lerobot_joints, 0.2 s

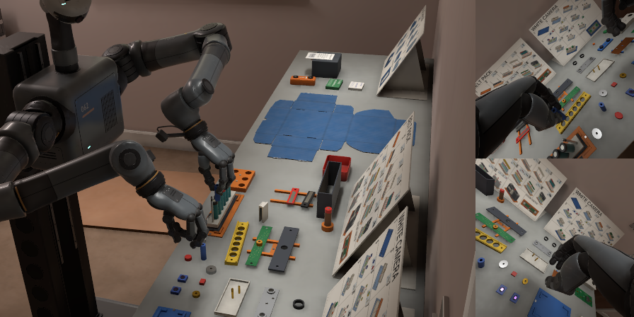R joints 2 81 6 131 65 -72 39, 515 -339 1011, 1 0 -100, 100 5 1, 24, tips 17 27 123, 25 67 125, 6 67 124, -13 40 67. L joints 100 38 -79 100 -113 75 -102, 497 -99 999, 1 -1 -100, -99 17 -1, 4, tips 16 -36 124, 24 -58 125, 6 -55 124, -13 -42 57. Torso joints 613. Base. Camera 984 -1344 1789, -29 83 -47, 95 31 -3
{"right_j1.pos": 1.6, "right_j2.pos": 80.6, "right_j3.pos": 6.0, "right_j4.pos": 130.6, "right_j5.pos": 64.7, "right_j6.pos": -72.1, "right_j7.pos": 39.1, "right_grip.pos": 25, "right_thumb_x.pos": 16.7, "right_thumb_y.pos": 26.6, "right_thumb_z.pos": 123.3, "right_index_x.pos": 25.4, "right_index_y.pos": 67.3, "right_index_z.pos": 124.7, "right_middle_x.pos": 5.6, "right_middle_y.pos": 67.1, "right_middle_z.pos": 124.4, "right_ring_x.pos": -13.1, "right_ring_y.pos": 40.1, "right_ring_z.pos": 66.6, "left_j1.pos": 99.5, "left_j2.pos": 38.2, "left_j3.pos": -79.3, "left_j4.pos": 100.4, "left_j5.pos": -112.8, "left_j6.pos": 74.8, "left_j7.pos": -101.5, "left_grip.pos": 4, "left_thumb_x.pos": 16.2, "left_thumb_y.pos": -36.2, "left_thumb_z.pos": 123.7, "left_index_x.pos": 24.5, "left_index_y.pos": -57.8, "left_index_z.pos": 124.8, "left_middle_x.pos": 5.6, "left_middle_y.pos": -55.0, "left_middle_z.pos": 124.4, "left_ring_x.pos": -13.4, "left_ring_y.pos": -41.6, "left_ring_z.pos": 56.9, "t1.pos": 612.8, "forward.pos": 0.0, "left.pos": 0.0, "turn_left.pos": 0.0}

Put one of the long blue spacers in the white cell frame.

{"right_j1.pos": 1.6, "right_j2.pos": 80.6, "right_j3.pos": 5.9, "right_j4.pos": 130.7, "right_j5.pos": 64.6, "right_j6.pos": -72.1, "right_j7.pos": 39.1, "right_grip.pos": 26, "right_thumb_x.pos": 16.8, "right_thumb_y.pos": 26.6, "right_thumb_z.pos": 123.3, "right_index_x.pos": 25.2, "right_index_y.pos": 67.2, "right_index_z.pos": 124.7, "right_middle_x.pos": 5.6, "right_middle_y.pos": 66.7, "right_middle_z.pos": 124.3, "right_ring_x.pos": -13.2, "right_ring_y.pos": 40.0, "right_ring_z.pos": 66.7, "left_j1.pos": 99.4, "left_j2.pos": 45.3, "left_j3.pos": -79.2, "left_j4.pos": 107.2, "left_j5.pos": -112.0, "left_j6.pos": 77.3, "left_j7.pos": -97.8, "left_grip.pos": 0, "left_thumb_x.pos": 18.2, "left_thumb_y.pos": -49.7, "left_thumb_z.pos": 119.7, "left_index_x.pos": 23.5, "left_index_y.pos": -49.3, "left_index_z.pos": 121.9, "left_middle_x.pos": 5.6, "left_middle_y.pos": -49.6, "left_middle_z.pos": 121.8, "left_ring_x.pos": -13.3, "left_ring_y.pos": -42.0, "left_ring_z.pos": 56.6, "t1.pos": 612.8, "forward.pos": 0.2, "left.pos": 0.0, "turn_left.pos": 0.0}
